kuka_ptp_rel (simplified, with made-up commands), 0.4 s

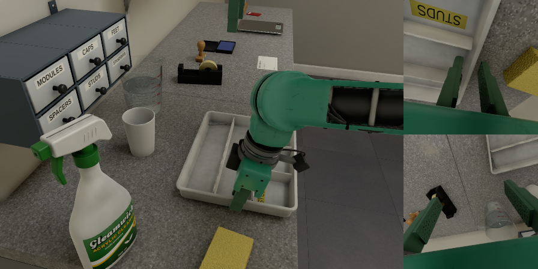R joints -8 -23 66 65 127 139 135, 442 -178 1133, 0 0 -100, 0 100 0, 104. L joints -9 -26 23 84 154 83 165, 369 187 893, 20 0 -98, 0 100 0, 25. Torso joints 552. Camera 353 587 1351, 17 -78 -60, -97 -23 2

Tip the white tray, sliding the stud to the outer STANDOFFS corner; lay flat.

R: PTP_REL {A1 0.01, A2 0.19, A3 -0.74, A4 0.13, A5 0.58, A6 -0.81, A7 0.57}
L: PTP_REL {A1 -1.25, A2 -6.10, A3 4.13, A4 9.27, A5 -3.60, A6 8.99, A7 -2.48}
L: GRIP(63.7)
SET_torso({t1 4.4})
